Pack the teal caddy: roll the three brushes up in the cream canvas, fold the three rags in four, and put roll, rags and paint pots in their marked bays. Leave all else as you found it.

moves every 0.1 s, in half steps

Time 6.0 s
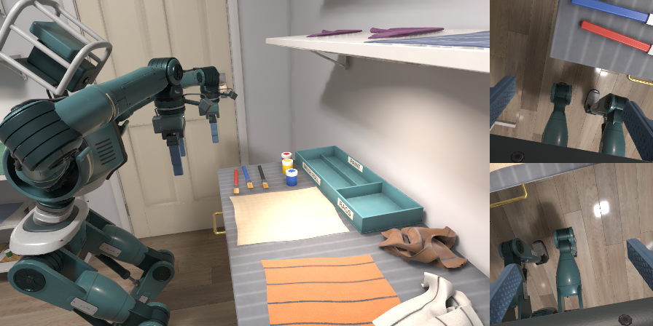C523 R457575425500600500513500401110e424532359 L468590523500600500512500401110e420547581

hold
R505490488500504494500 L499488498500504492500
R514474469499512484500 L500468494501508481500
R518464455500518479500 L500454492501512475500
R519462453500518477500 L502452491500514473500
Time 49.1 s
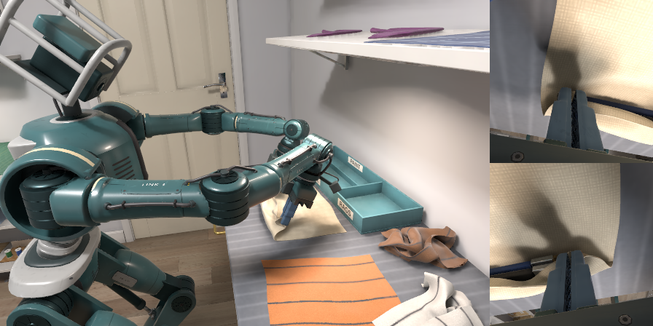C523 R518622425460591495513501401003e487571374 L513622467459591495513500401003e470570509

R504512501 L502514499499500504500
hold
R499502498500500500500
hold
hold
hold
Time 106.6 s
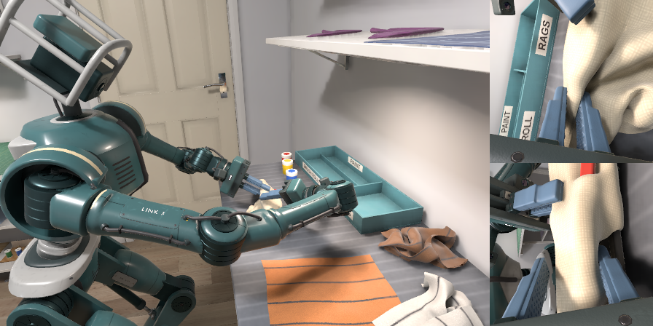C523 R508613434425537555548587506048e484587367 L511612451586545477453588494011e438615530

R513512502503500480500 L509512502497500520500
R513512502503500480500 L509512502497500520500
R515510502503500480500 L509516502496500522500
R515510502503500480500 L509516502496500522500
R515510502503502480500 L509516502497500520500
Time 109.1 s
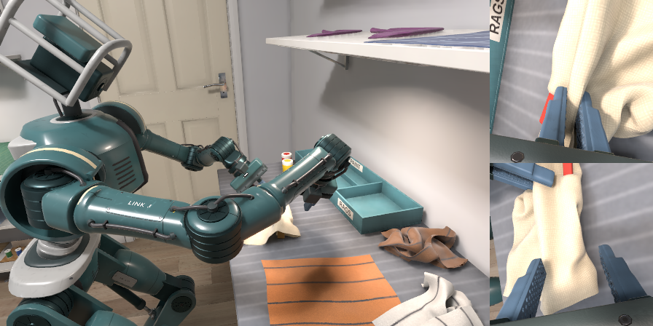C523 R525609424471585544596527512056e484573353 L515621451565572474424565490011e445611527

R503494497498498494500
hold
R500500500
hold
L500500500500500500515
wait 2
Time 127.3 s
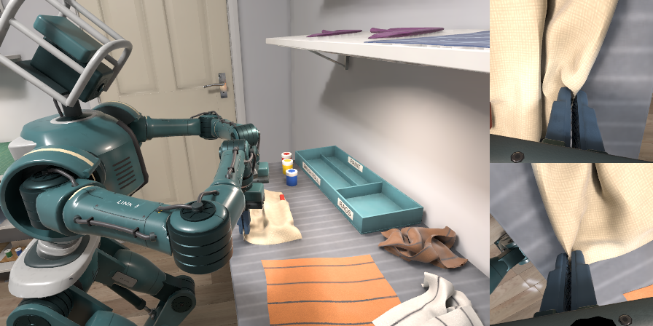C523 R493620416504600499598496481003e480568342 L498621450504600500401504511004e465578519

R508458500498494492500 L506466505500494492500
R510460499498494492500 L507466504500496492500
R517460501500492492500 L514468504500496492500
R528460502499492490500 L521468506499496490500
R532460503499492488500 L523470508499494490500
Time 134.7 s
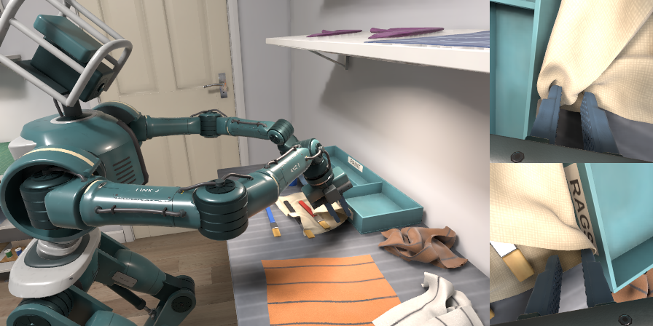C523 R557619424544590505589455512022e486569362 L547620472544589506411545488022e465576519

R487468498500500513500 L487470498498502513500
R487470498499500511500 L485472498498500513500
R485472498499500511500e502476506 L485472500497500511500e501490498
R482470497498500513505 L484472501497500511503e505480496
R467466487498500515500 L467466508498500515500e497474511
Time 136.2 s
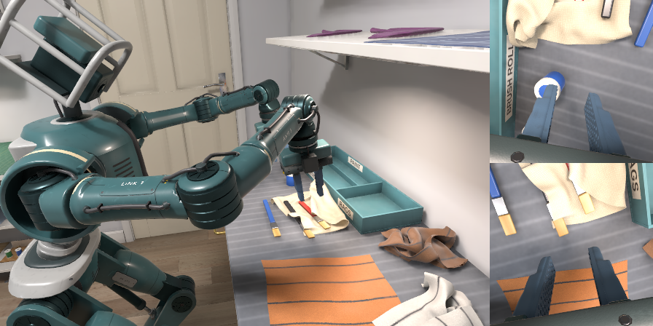C523 R534598414514599501598486513036e484558353 L524598478518598502402518488030e461565528

R528550517499484511494 L509550472498500513480
R535562521497484511500e512518549 L513562465498500515500
R533558521497484511497 L511558467498500515480
R531556520497482511500 L509556466498500515500
R530556518497484509500 L507556469498500513500
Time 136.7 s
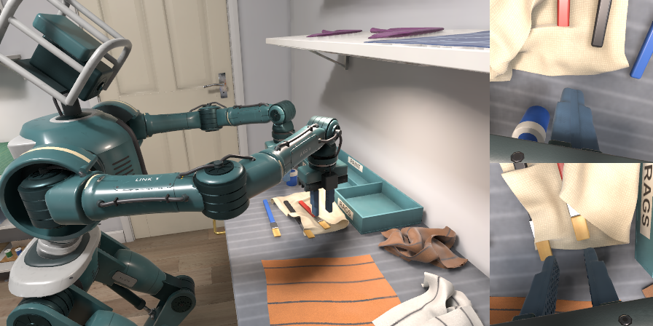C523 R543614420501600500595499530027e487563367 L526614469502600501401502487000e467570518

R520544513499490504500 L505542482498500507500
R508530506 L503530495
R505522503 L499526498500500500500
R505522503 L499526498
R502526501 L502524499
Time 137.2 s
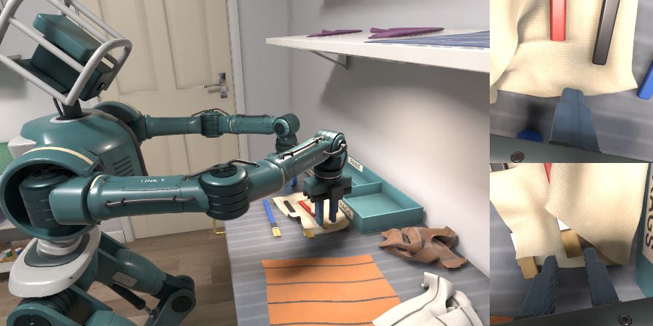C523 R546621421500600500595500533027e487568374 L527622467500600500401500487000e467575514

R501524502 L500524500
R501516502 L500518500
R501508502 L500510500
R500506500 L500508500
R500506500 L500508500
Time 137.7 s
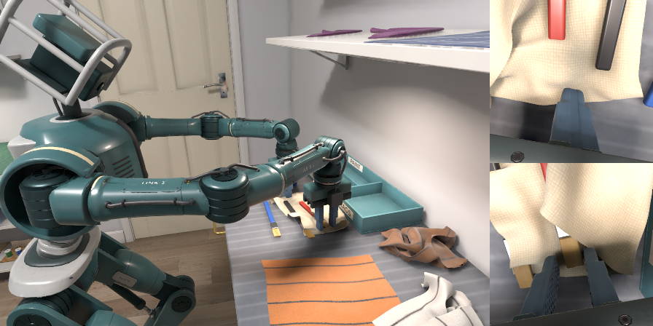C523 R546625421500600500595500533027e487570374 L527626467500600500401500487000e467577514

hold
hold
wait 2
R504502501500500500492
hold
hold
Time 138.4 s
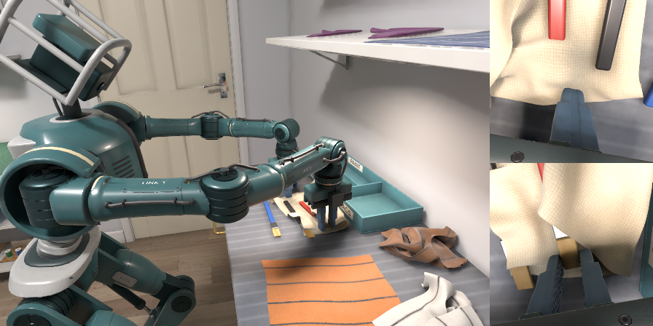C523 R546626422500600500595500532019e487570375 L527626467500600500401500487000e467577514

R500500500500500500492
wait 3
R500500500500500500493
hold
hold
R503500495
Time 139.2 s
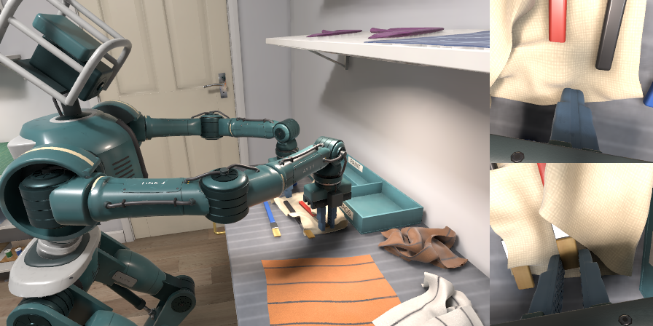C523 R546626421501600500595499532017e487570374 L527626467500600500401500487000e467577514

R503500491
R505498488
R505498490
R505498488
R505498488
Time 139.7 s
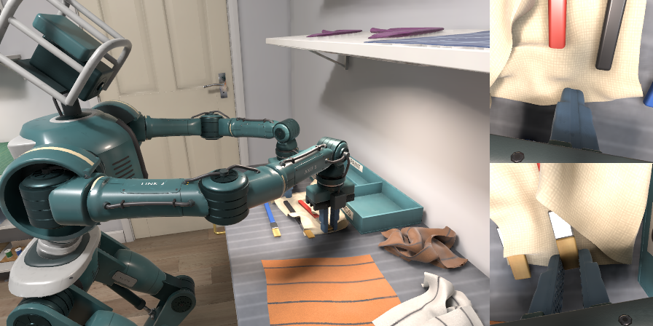C523 R547625418501600500595499532017e487570373 L527626467500600500401500487000e467577514

R506500486
R506500486
R506500484
R506500484
R506500484
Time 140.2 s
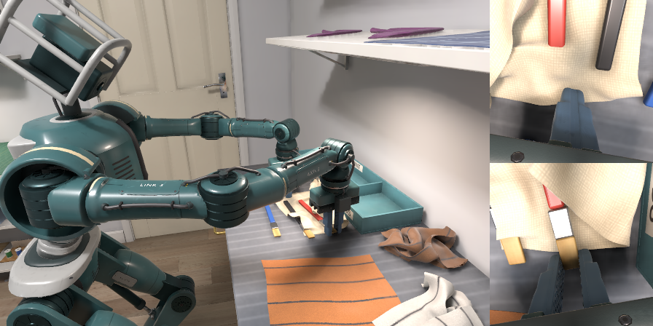C523 R549625414500600500595499532017e487570371 L527626467500600500401500487000e467577514

R506500484
R506500484
R508500483
R508500483
R506500484
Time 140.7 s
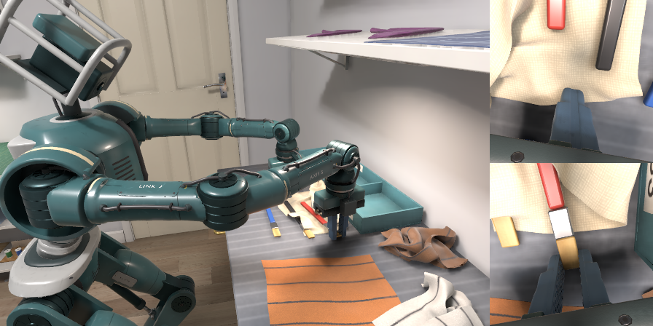C523 R550625409500600500595500532017e487570369 L527626467500600500401500487000e467577514

R506500484
R506500484
R506500484
R506500484
hold
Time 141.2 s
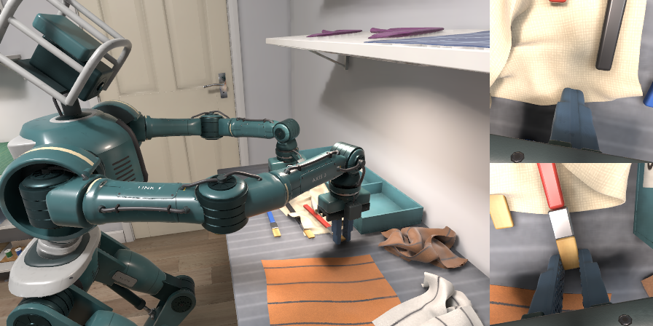C523 R551624405500600500595500532017e487570366 L527626467500600500401500487000e467577514

hold
R502502499
hold
R501500498
R503496480e500488485
R505492459500502500500e498490471
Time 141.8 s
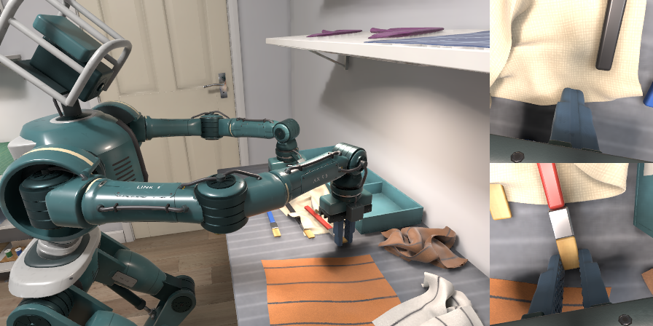C523 R552624402501600500595500532017e487569365 L527626467500600500401500487000e467577514

R504492451e496494466
R504492451500502500500
R504490451
R502492451501504502500
R494492452501506502500
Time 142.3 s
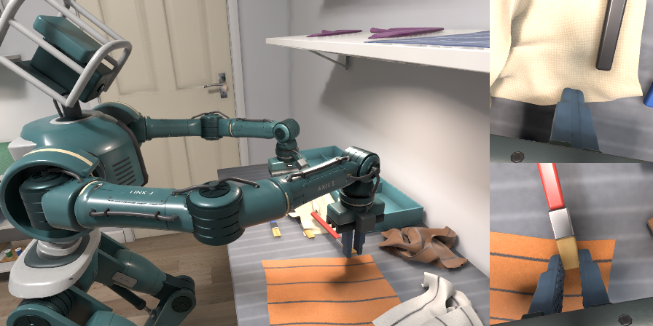C523 R552621388500600500596500529017e485567356 L527626467500600500401500487000e467577514

R486494452500506500500
R482494453500506500500
R481494451498508501500
R479492452498508501500
R478492452500508500500
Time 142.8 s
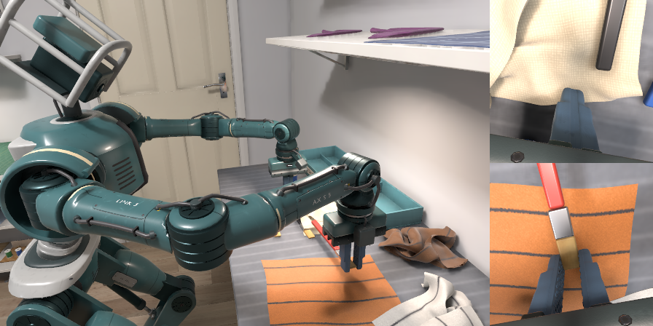C523 R547619375501600500597500523017e480567342 L527626467500600500401500487000e467577514

R465496454501508502500
R452502456501506502500
R444502458500504500500e457498433
R442502459500506500500e454494436
R444502460501506502500
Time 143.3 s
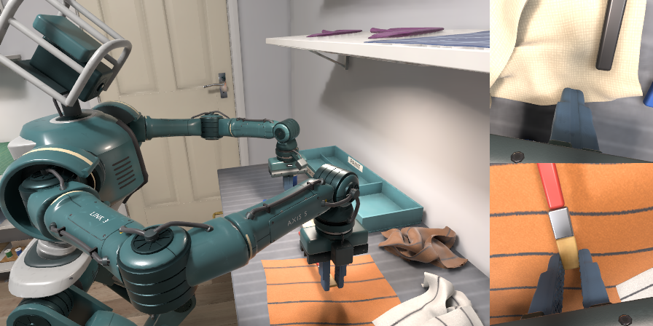C523 R533619363501600500599499517017e470567325 L527626467500600500401500487000e467577514

R444502458501506502500
R444502458501506502500
R447504461501504502500
R465510475
R484516488
